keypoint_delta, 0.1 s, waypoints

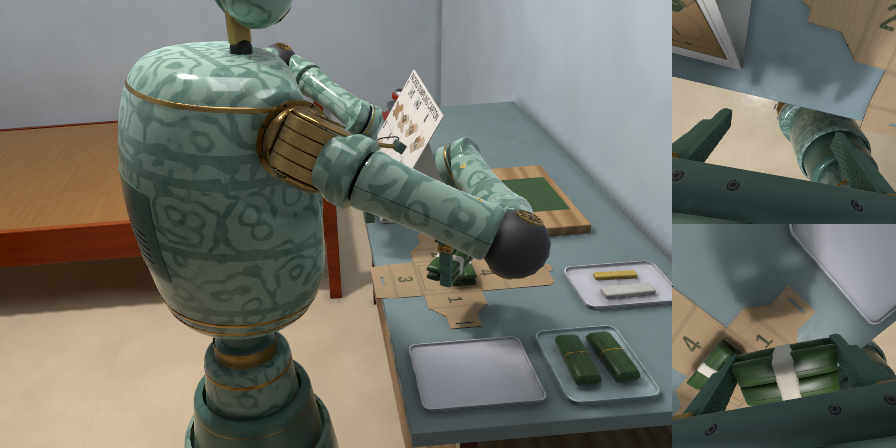R 188 671 1101, -1 100 -2, -51 -2 -86, 97. L 31 690 1418, 1 100 -2, 8 -2 -100, 110. Base. Camera 1575, -3 46 89, 100 6 0

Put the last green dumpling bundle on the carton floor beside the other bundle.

R497503524486498505515500500 L501499500499501500499501500 B500500500
